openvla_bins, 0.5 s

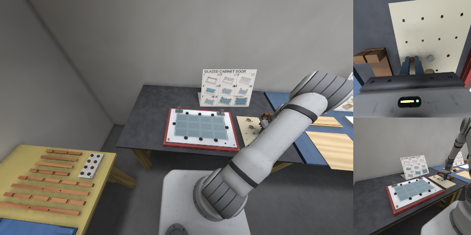R 594 110 817, -1 64 77, -100 -7 5, 12. Base. Camera 738, 0 -63 -78

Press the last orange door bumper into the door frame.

122 118 111 128 128 128 0 128 128 128
